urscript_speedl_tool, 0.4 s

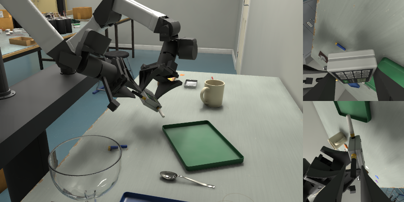R -48 303 794, 65 48 59, -69 69 20, 27. L -13 337 866, -28 72 -63, 71 60 36, 65. Camera 448, 0 38 92, 100 0 0

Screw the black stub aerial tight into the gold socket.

speedl(in_tool([0.004, -0.003, -0.003, -0.50, 0.02, -1.88]), a=5) # right
rq_move(214) # right
speedl(in_tool([0.000, 0.000, 0.000, 0.00, 0.00, 0.00]), a=5) # left
rq_move(71) # left
